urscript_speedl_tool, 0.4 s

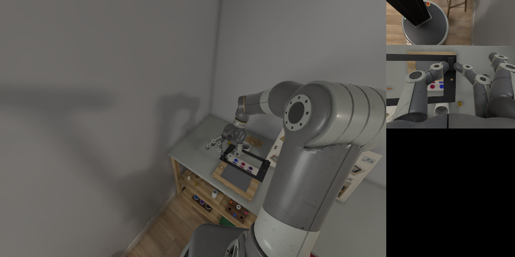R 172 594 443, -25 94 -25, -77 -3 64, 10, tips 0 -16 175, 30 94 176, 0 17 179, -30 94 176. Base. Camera 807, 0 68 73, 100 0 0

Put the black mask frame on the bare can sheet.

speedl(in_tool([-0.029, 0.003, 0.079, 0.02, -0.01, -0.02]), a=5)
rq_move(255)
set_thumb([0.000, 0.000, 0.000])
set_index([0.000, 0.000, 0.000])
set_middle([0.000, 0.000, 0.000])
set_ring([0.000, 0.000, 0.000])
set_base([0.000, 0.000, 0.000])
